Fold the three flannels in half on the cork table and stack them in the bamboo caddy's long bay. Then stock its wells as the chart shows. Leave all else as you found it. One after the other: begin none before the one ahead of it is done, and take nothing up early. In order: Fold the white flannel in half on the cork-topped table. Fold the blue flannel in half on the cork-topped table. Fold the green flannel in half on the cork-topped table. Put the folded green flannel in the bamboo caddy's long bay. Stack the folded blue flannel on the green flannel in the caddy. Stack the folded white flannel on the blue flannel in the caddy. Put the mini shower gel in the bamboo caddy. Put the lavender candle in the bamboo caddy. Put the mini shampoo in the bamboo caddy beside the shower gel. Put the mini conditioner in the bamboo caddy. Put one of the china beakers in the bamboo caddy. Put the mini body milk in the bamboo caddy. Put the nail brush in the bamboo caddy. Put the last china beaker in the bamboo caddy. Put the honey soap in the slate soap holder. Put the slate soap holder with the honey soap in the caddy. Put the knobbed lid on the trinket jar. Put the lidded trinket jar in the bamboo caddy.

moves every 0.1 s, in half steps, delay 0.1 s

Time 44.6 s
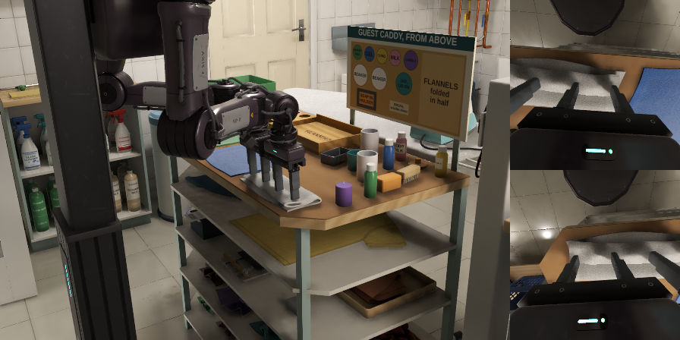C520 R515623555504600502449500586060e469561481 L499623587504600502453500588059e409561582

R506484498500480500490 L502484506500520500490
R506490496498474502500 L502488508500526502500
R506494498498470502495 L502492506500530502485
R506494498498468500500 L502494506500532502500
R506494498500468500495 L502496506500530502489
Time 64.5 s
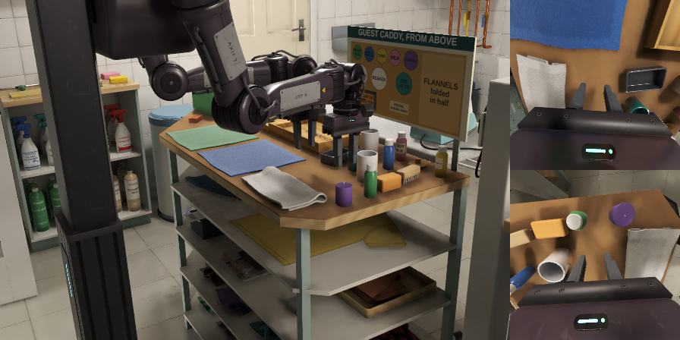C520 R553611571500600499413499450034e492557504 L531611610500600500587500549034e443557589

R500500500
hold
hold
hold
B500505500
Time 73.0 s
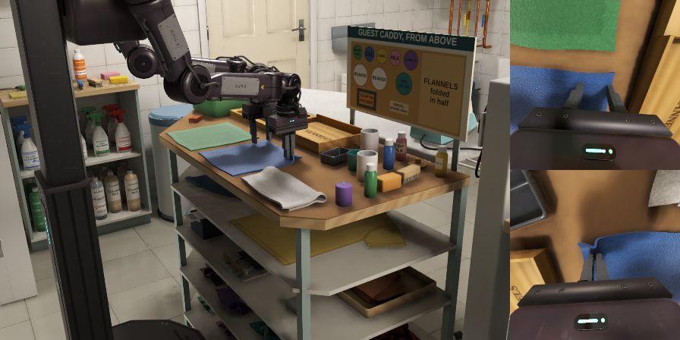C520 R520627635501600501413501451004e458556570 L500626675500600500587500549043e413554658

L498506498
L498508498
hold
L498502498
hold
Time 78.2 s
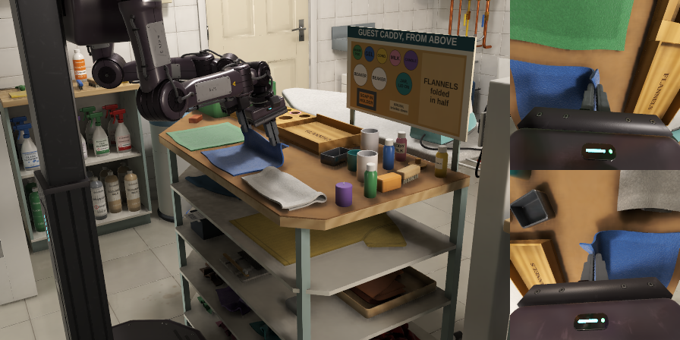C520 R509613628526596514417529453003e446560542 L488614668525596514583471547004e382560662

R471492483511500482500 L475490485511500482500
R471494485511500482500e515484439 L475492485511500482500
R471496485511500482500 L475496485509500482500e469476561
R469500483511500482500 L475500485509502480500e479472563
R469502483511500480500 L473502483511502480500e493468568
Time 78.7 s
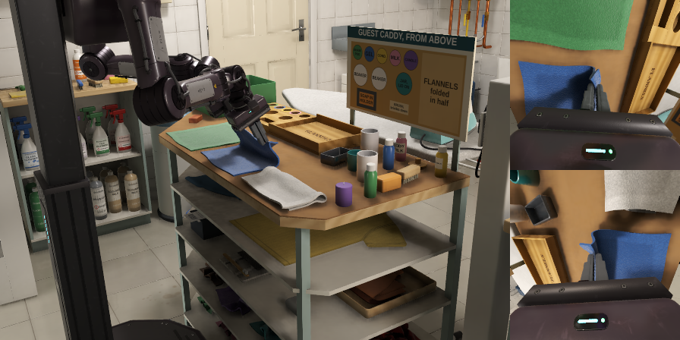C520 R501612623541588523423547457003e452555524 L481612664541589523577453544004e372554679

R469506483511500480500 L475504485513500481500e507466562
R473508483511500480500 L477508487511500480500e518472547
R475510485509500480500 L474512489511500480500
R475512485509500480500 L476514489511500480500
R477514485511500480500 L478514489511498480500
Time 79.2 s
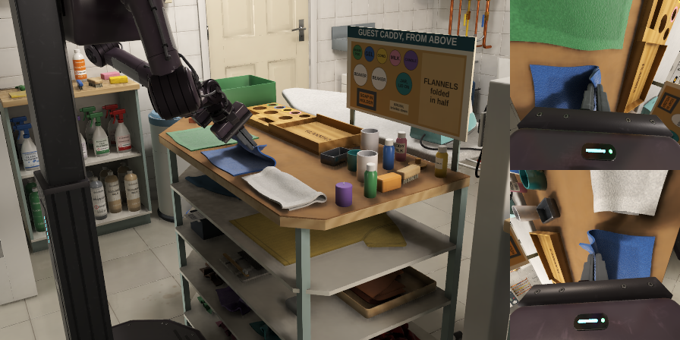C520 R493614619556577531433564462002e458551519 L474614660556577531567436537004e375547691

R479516487511500482500 L480514489511498482500
R480516489511500482500 L482514489511500482500
R482516489509500482500 L486516491511500482500
R484516491509500482500 L488516491511498482500
R486516493509502484500 L488516493509498484500
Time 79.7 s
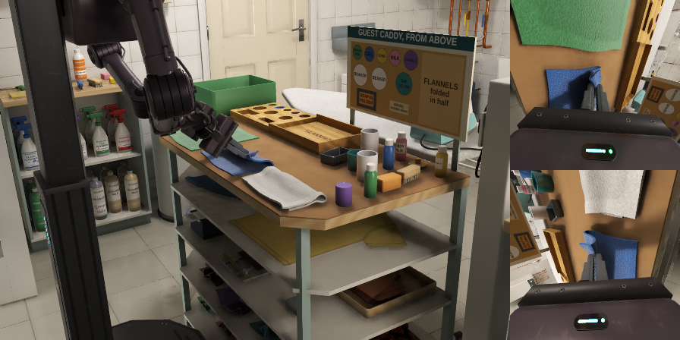C520 R488618616567564538444577468002e455552519 L470618658567564537556424531004e376550687

R488516493509502486500 L488514493509500484500
R492514496509500486500 L490514496509500486500
R492514496507500486500 L492512496507500486500
R492512496507500488500 L494512496507500488500
R492508496506500490500 L494510498506500490500
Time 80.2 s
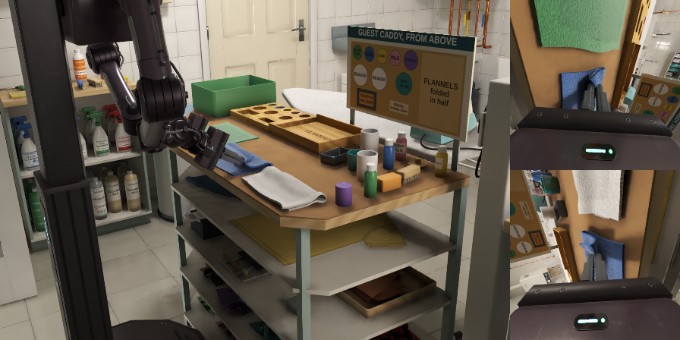C520 R486623615576550542456586475002e449555522 L468623656575550542544414525004e377554680

R496504496
hold
hold
hold
hold
hold
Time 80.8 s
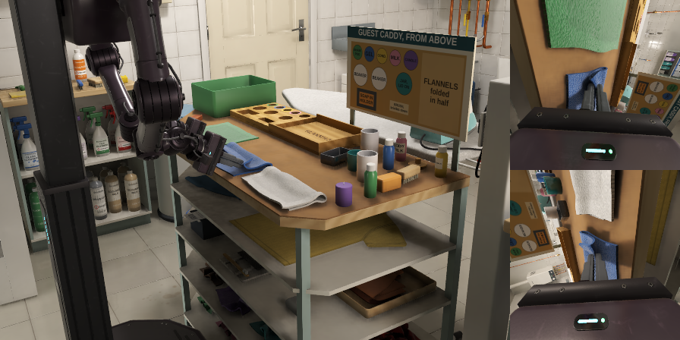C520 R485624614577547543459588477002e449555523 L467624656577547543541412523004e377555679

hold
R500500500 L498500500500500498500
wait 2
R498498498
R496498498 L498498498
R492500496 L494498496
R490500494500500498500 L490498494
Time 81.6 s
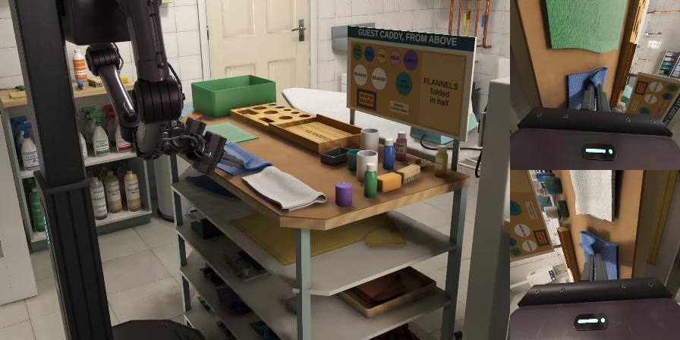C520 R485624614577547543459588477002e448555523 L467624656577547543541412523004e376555678

R490498494 L490498494
R492494496500500500518 L490494496500500500516
R492486496 L492488496e484500497
R492484496500500500525 L492486496500500500523e480502493
R494488496 L494488496e484502493
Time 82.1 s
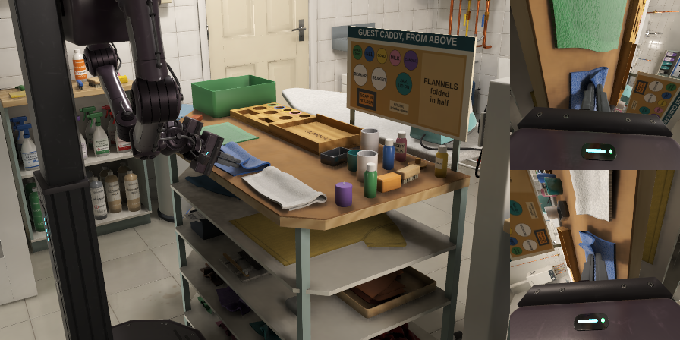C520 R483622613577547543459588477002e448555521 L465622655577547543541412524004e373555678

R496492496500500498530 L496490498502500498525e488502493
R496492498 L496492498e488500493
R488492493 L490490494500500500500e480500491
R477490487 L477490485e469500487
R467488481e479496483 L467488481e463500482
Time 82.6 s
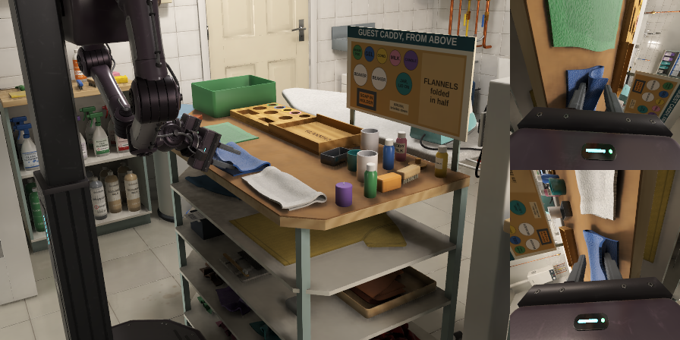C520 R481620612577547543459588477034e447554520 L463620654577547543541412523034e368555675

R463486480e465494478 L463486480e461498480
R463486480e459492476 L463488480e459496478
R465486480e459490478 L465488480e459496478
R467488481e461488478 L465488480e461494476
R467488481e461488480 L465488480e461492476
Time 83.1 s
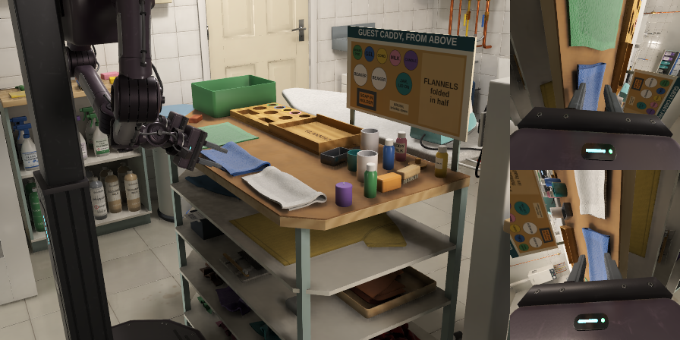C520 R471616606577547543459588477034e437552514 L454616648577547543541412523034e357554669

R473490485e469490485 L475490485e469494483
Re484494491 L488494493
hold
L500500500
hold
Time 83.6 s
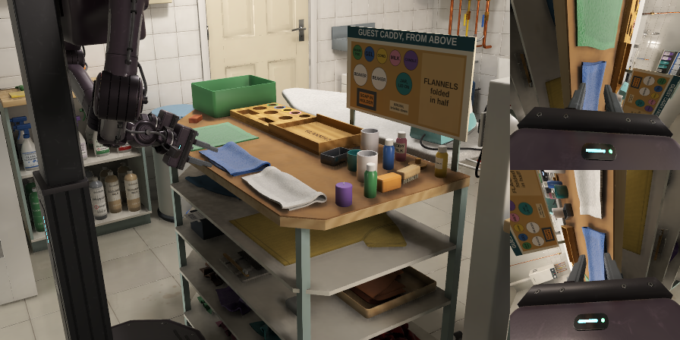C520 R467615604577547543459588477034e432550512 L449615646577547543541412523034e353553667

R498500500
hold
R496500500 L500500498
hold
hold
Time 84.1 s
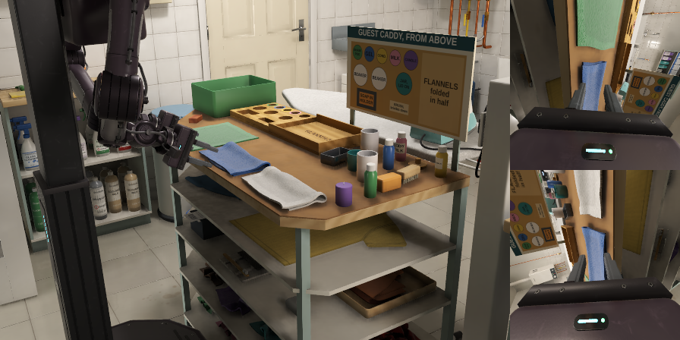C520 R467615604577547543459588477034e432551512 L449615646577547543541412523034e353553667

hold
R504498502500500504500 L504498502498500502500
R512496507498500508503 L510496506496500506503e494498502
R525494513493500512500 L521494513493500512500
R535492520489500518505 L531492517489500520505
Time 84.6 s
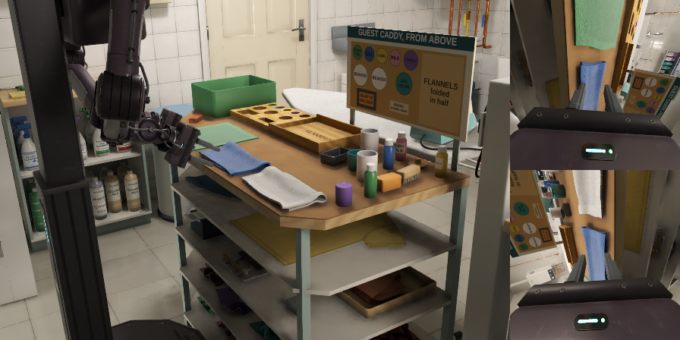C520 R469615605575551542456586476034e433550511 L451615647575550542544414525034e352553667

R543488526487500523500 L541488524487500523500
R549486528485500527500 L543486526485500525507
R551486528485500527500 L545484526485500525500
R549486528485498527505 L545484524485500525503
R547486528487498527500 L543488524485500527500
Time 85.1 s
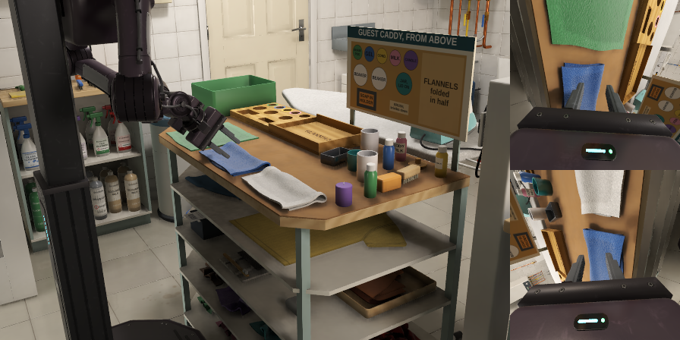C520 R483611613559574533436568464044e442552514 L464611654560573533563432536044e359553673

R549488528487500527500 L545490524485500527500
R549496528485500527500 L547494526485500527500
R551500530483500527500 L547500528485500527500
R553504528485500527500 L545506528485500527500
R551508528485500527500 L545508528483500527500
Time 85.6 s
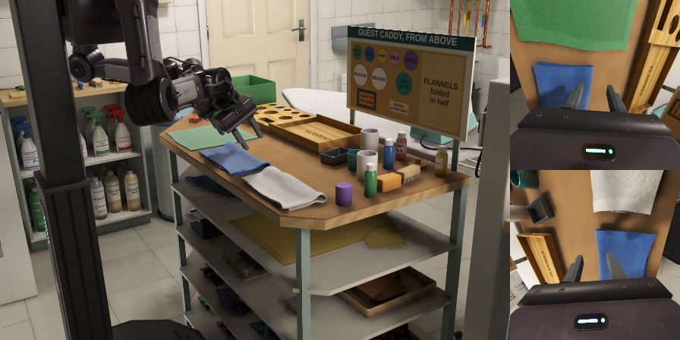C520 R496610621540589522422546457044e445556524 L476610661540589523577454544044e366557669

R551510528485500527500 L547508528483500527500
R553508532485500527500 L549508528485502527500
R553508532485500527500 L549508528485502527500
R551506532485500527500 L549506528485500525500
R545504528487500523500 L543504524487500523500
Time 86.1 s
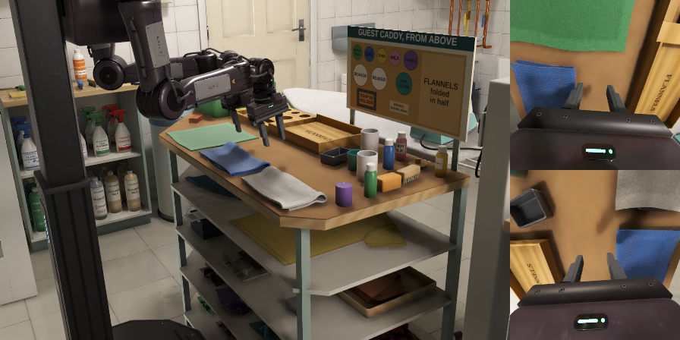C520 R513614630511599507413513452044e447560558 L491613670512599507586486548044e395560653

R537502522489500520500 L535502520489500520500
R525500513491500514500 L523500513491500514500
R514498509496500508500 L514498507496500508500
R504498502
R500498500500500500500 L498498500500500500500
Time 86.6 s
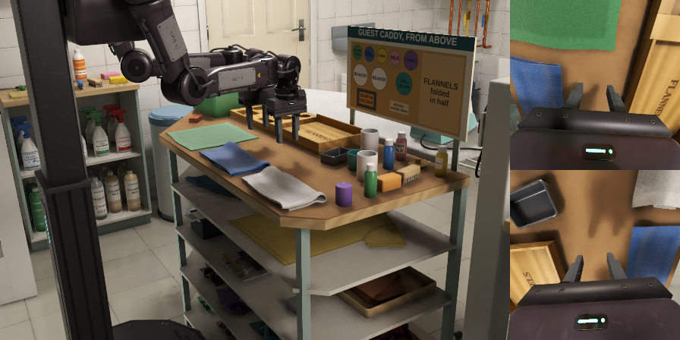C520 R520614635499600500413500451044e456557570 L498614674500600500587500549044e409556653

R498498498
hold
hold
hold
hold
